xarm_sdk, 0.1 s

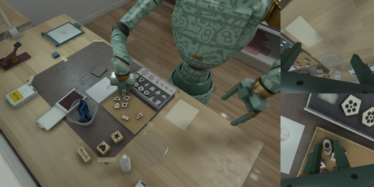R 485 -257 23, 1 0 -100, -38 92 0, 25. L 467 196 177, 21 -36 -91, 86 50 0, 100. Base. Camera 951 60 753, -54 -26 -80, -46 89 2
right.set_servo_cartesian([485.5, -257.2, 23.2, -179.9, 0.4, -157.6])
right.set_gripper_position(192)
left.set_servo_cartesian([466.6, 196.2, 177.0, 179.9, 24.4, 120.1])
left.set_gripper_position(775)
base.move(0.0, 0.0, 0.0)

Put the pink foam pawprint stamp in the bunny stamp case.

right.set_servo_cartesian([485.7, -257.1, 23.0, -179.9, 0.5, -157.6])
right.set_gripper_position(68)
left.set_servo_cartesian([466.8, 196.1, 176.9, 179.9, 24.4, 120.1])
base.move(0.0, -0.1, 0.0)
